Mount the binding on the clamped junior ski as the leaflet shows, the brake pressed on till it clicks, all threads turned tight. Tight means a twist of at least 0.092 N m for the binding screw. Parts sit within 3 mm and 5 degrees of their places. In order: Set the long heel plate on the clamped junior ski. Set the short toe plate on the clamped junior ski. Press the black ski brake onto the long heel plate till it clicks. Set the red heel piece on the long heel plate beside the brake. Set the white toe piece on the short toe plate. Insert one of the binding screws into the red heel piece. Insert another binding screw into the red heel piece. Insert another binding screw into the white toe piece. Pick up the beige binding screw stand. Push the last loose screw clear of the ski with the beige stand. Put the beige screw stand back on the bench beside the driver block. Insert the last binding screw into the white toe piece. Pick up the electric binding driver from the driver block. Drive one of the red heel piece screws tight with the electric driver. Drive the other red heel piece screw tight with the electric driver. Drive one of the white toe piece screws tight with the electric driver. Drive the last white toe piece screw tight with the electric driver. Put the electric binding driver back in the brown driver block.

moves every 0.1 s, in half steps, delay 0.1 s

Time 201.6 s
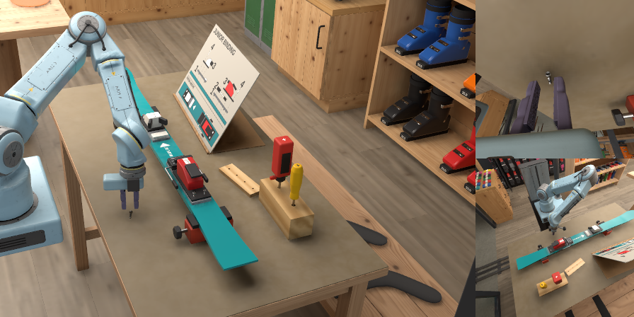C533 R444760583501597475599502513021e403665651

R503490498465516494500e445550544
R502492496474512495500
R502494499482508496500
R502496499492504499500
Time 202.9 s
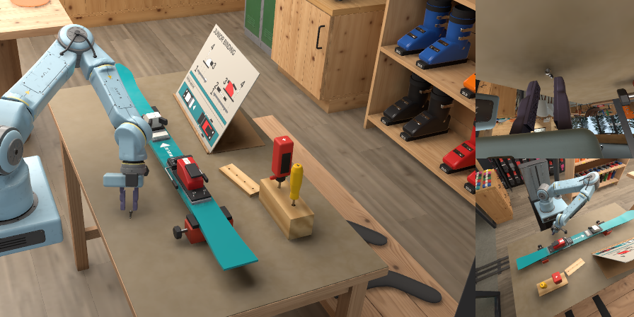C533 R443763582502589454600500504021e395678659

R500512500
R500508500
R500506500
R500506500
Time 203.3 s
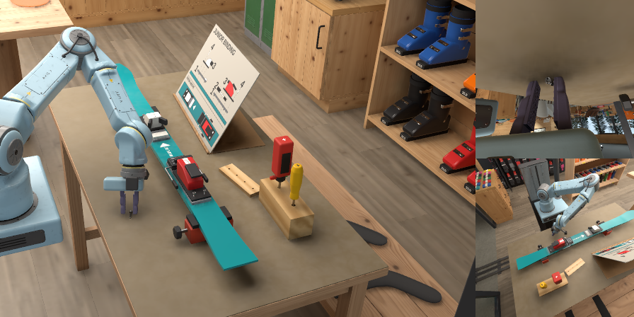C533 R443765582502589454600500504021e396679659

R500506500
R500508500
R500510500
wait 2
R498506504
R496502505
R495500506
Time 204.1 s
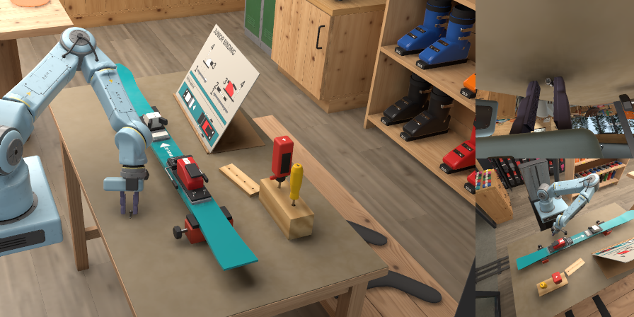C533 R443765582502589454600500504021e395680659

R495502504
R497502502
hold
hold
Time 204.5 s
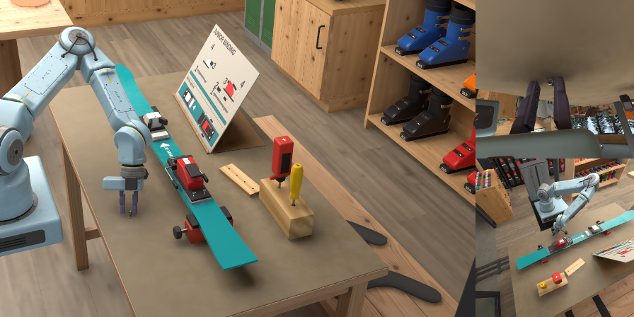C533 R443765582502589454600500504021e395679659

R500502500500500500479
hold
hold
hold
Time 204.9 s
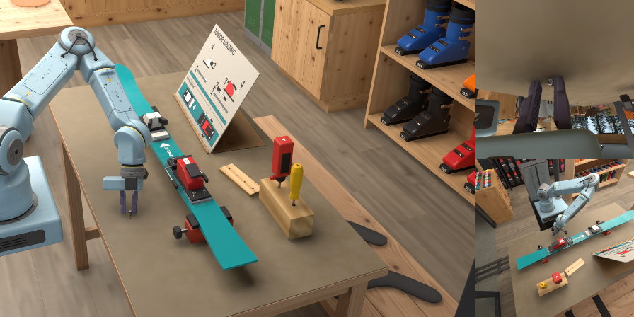C533 R442765582502589454600500504009e395679659

hold
hold
hold
hold
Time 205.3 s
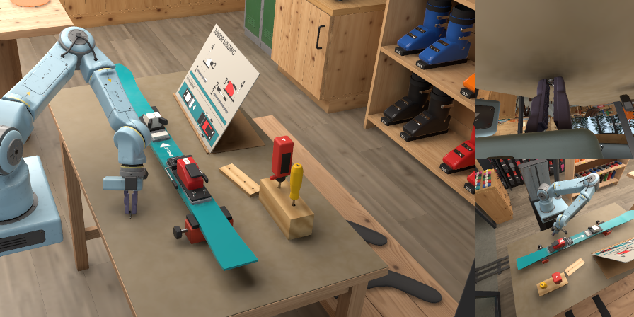C533 R442765582502589454600500504008e395679659

R500484500
R500462500
R499434498
R500414500
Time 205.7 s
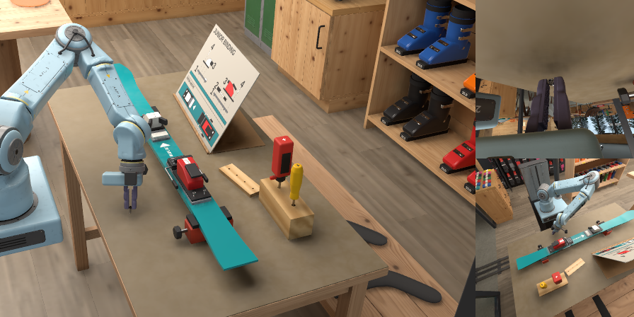C533 R442755582502589455600500504008e392674659

R500394500
R501388504503502500500
R498398524515514496500
R494418549528526494500
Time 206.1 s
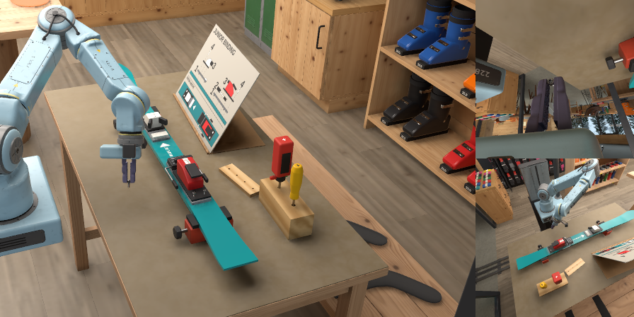C533 R442735585501591459600499500008e383659654

R494452569537534492500e470428463
R496482581544540492500e480438463
R495498586547542490500e484444462
R496500588548542487500
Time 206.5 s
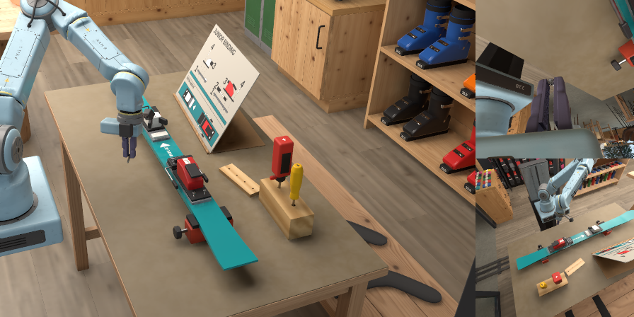C533 R441729601500599488596496472008e377645647

R497500590545542484500
R498500591543544480500
R498498591540544477500
R499496593538546474500
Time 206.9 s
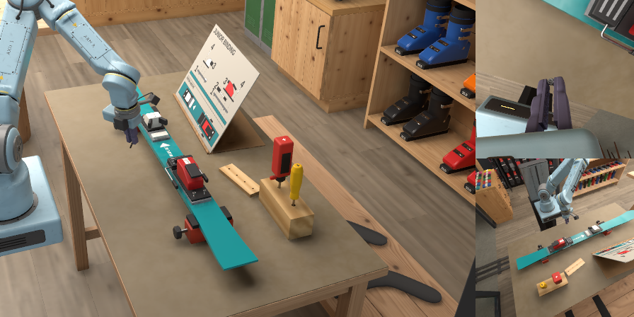C533 R440729620515597517581497442008e369636641

R501496592532546473500
R499498593530548473500
R499498596526552471500
R499496593522552469500
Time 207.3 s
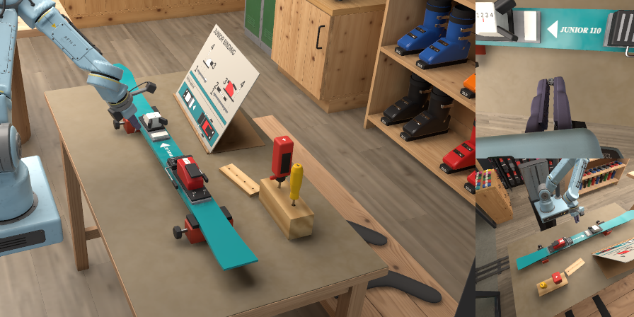C533 R441728640542587526555499416008e352639642

R498496591516552471500
R499498588512550473500
R498498567507538480500e452528506
R498498547504526485500
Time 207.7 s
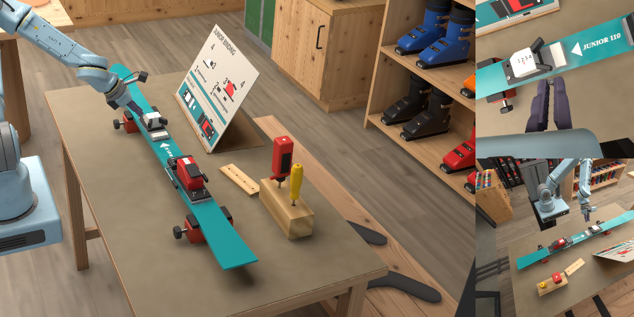C533 R440727657565575515523499403008e337648645

R498498534503520490500e482512503
R500498530501518492500e478530514
R497500530501516492500e465556524
R497500530502516493500e457576530
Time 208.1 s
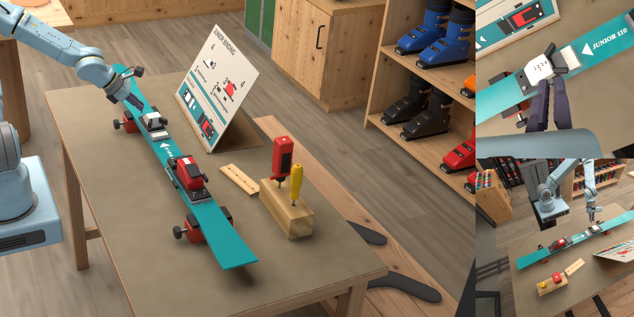C533 R440727664571570507510499400008e332654648

R499500528502516493500
R500498533501520492500
R498498541500526490500
R496498548499528488500
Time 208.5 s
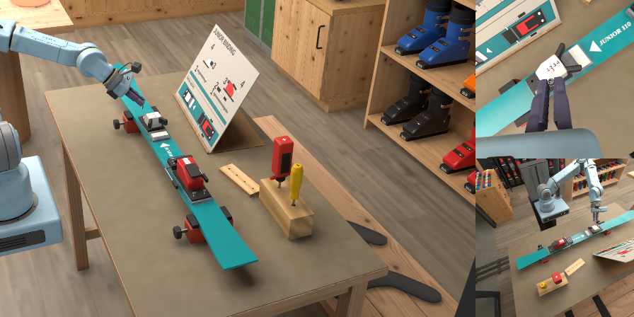C533 R440727671576565496495500400008e324676655

R496500548500530490500
R496508545500530490500e510580520
R497520550498532491500e523550518
R498528547498530491500e532524516
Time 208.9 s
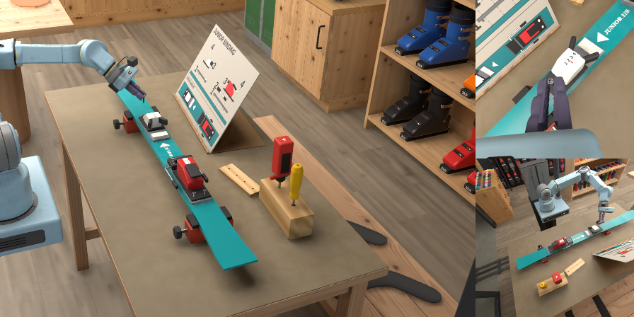C533 R439728682577559478473500404008e325694660

R499534528500518493500e522506509
R498534511e511502504
R497520502
R500508500503500500500
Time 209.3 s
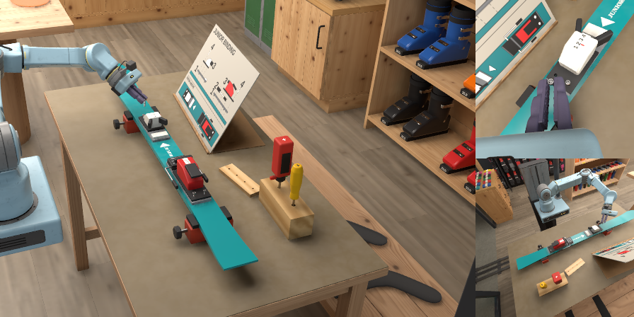C533 R439735686577557472465501406008e328695661

hold
R500500500
R502502499
R516510495e516492505
R530518490e529484508
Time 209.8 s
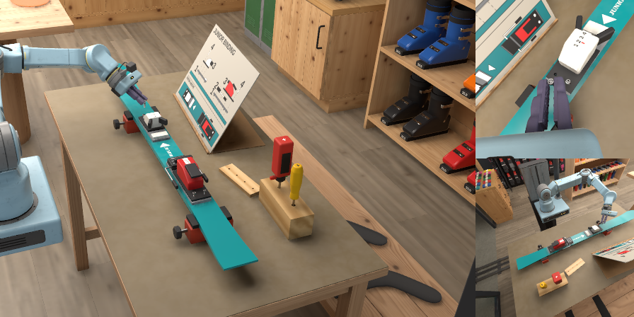C533 R440736685577557472465502406008e329695661

R532522489e529486508
R521520492498500501500e525486506
R510518497e516498505
R504518499e504508502
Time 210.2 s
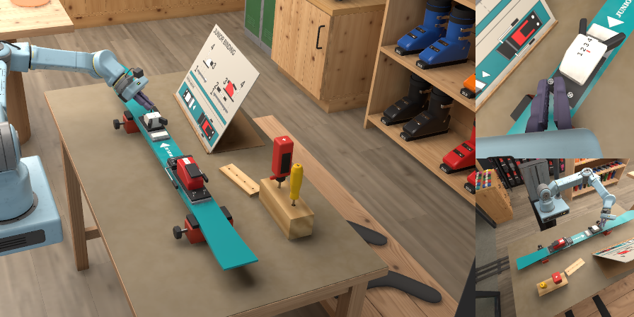C533 R445740683577557471465501406008e334692663

R500516500e501510502
R500510500e501508502
R500506500e500502500
hold
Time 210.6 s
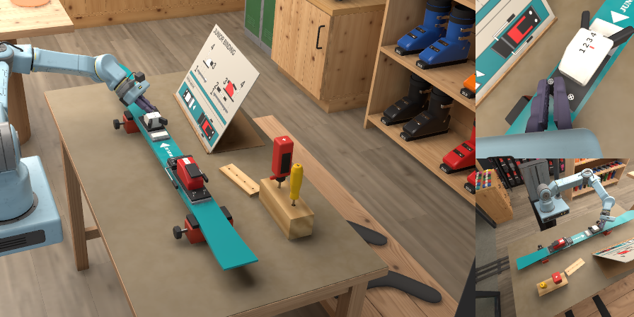C533 R445743684577557472465501406008e335694663

hold
hold
R500504500
R500508500
R500508500
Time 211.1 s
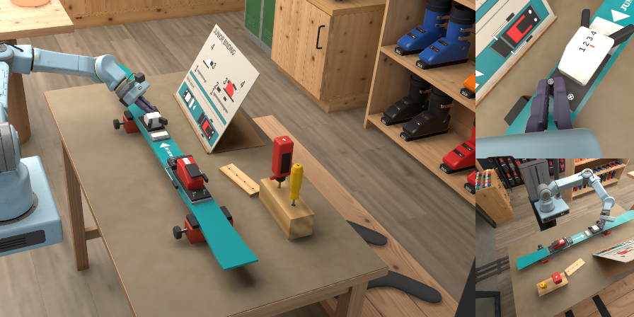C533 R445743683577557472465501406008e335695663

R500506500
hold
R500502500500500500510
hold
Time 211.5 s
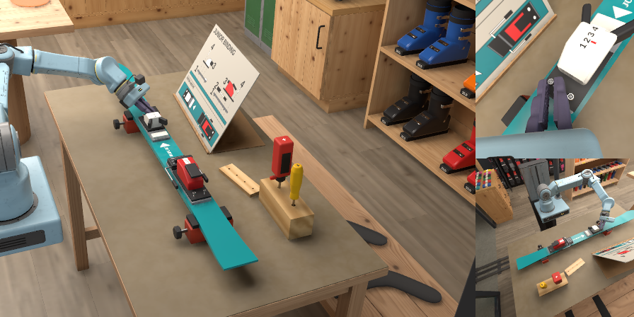C533 R445744683577558472465501406008e335695663

hold
hold
hold
R499500498
R499498496
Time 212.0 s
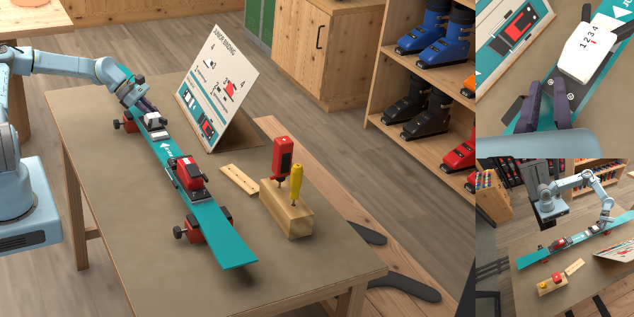C533 R445744683577557472465501406018e334695663

R499484496
R499466498
R500450500
R500442500e497460492
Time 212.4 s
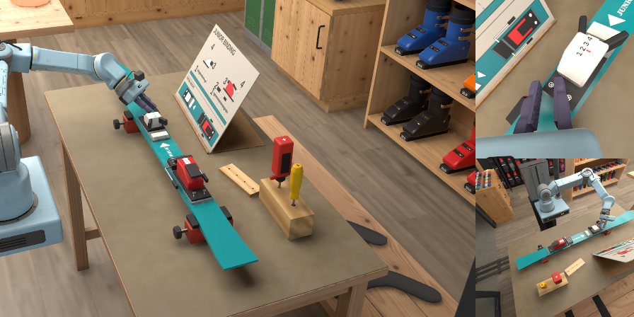C533 R445738683577558472465501406018e334691662

R500448500e501464494
R500460500e502474496
R500480500e500486497
hold
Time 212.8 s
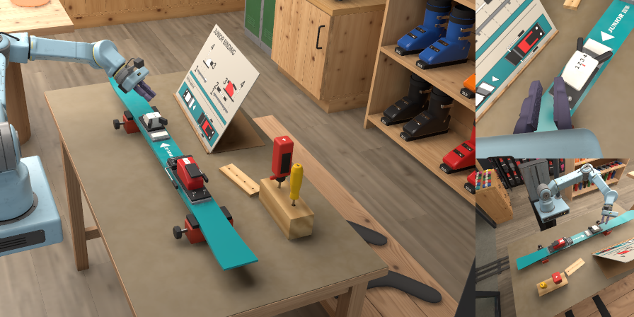C533 R445729683577558472465501406018e334685661

hold
hold
B500497500
B500489500
B500477500
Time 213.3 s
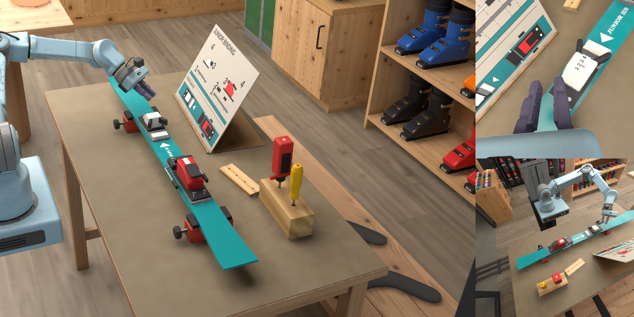C533 R446730680577557471465501406018e334685660

B500465500
B500456500
B500448500
B500442500
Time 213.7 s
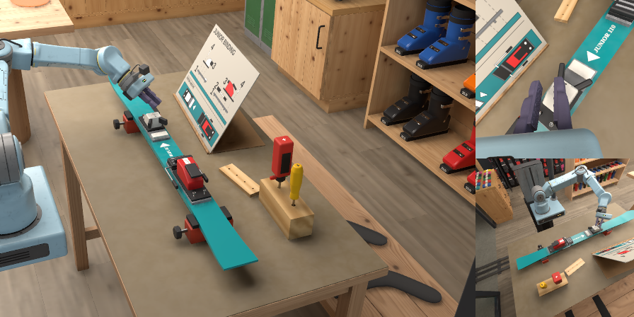C533 R453729665577557471465501406018e342685643

B500438499
B500436499
B500437500
B500441500
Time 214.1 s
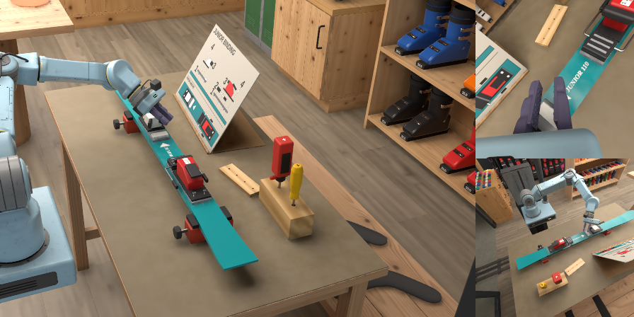C533 R466729637577558471465501406018e354685618

B500446500
B500455500
B500464500
B500474500
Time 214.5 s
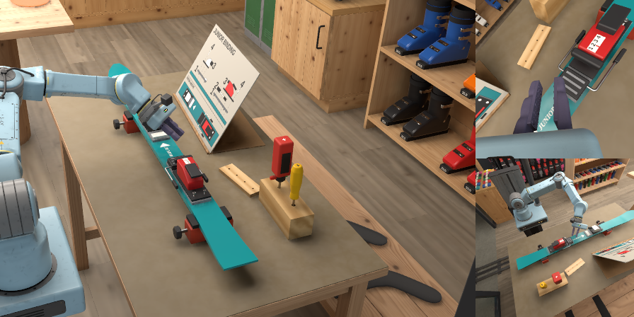C533 R473729621577558471465501406018e362685600

B500486500
hold
hold
hold
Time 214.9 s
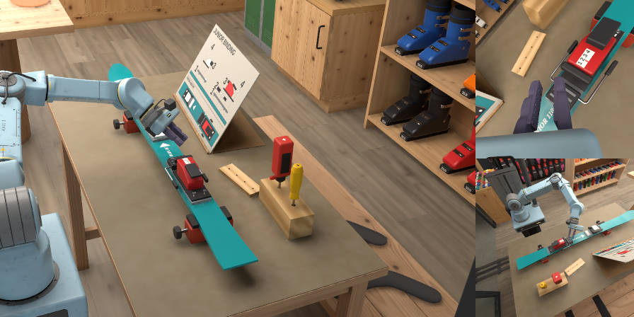C533 R474729618577558471465501406018e363685597

hold
hold
R500482500
R500460500
R500432500
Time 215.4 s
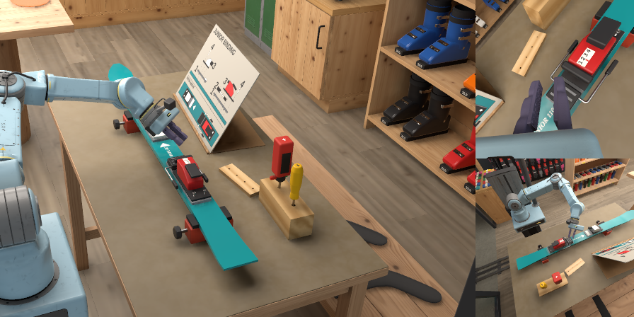C533 R474727618577557471465501406018e363683596

R503414498501502502511e508444487
R522406489504508509500e538424487
R547414480509516518528e573420490
R576446468516528528500e615424494
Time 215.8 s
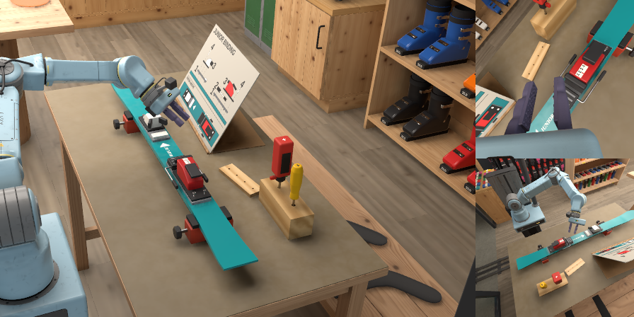C533 R479707616571564469459501409035e371669594

R596480458522536536522e651436492
R605502457524538539500e666452485
R604504459528538537500e666478481
R601502462531536534500e660500477
